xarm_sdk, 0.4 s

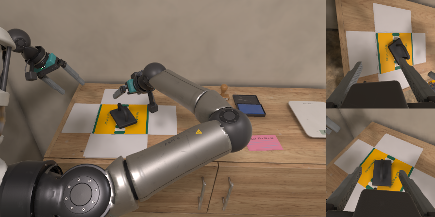R 488 -182 961, 56 44 -70, 50 -85 -14, 80. L 524 27 962, 23 -44 -87, 2 -89 46, 80. Camera -225 -306 1484, 77 0 -64, 1 -100 2
right.set_servo_cartesian([488.2, -182.5, 961.4, -168.8, -44.7, 22.4])
right.set_gripper_position(850)
left.set_servo_cartesian([524.1, 26.8, 962.4, 152.0, -11.3, 7.4])
left.set_gripper_position(845)

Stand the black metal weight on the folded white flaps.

finish()
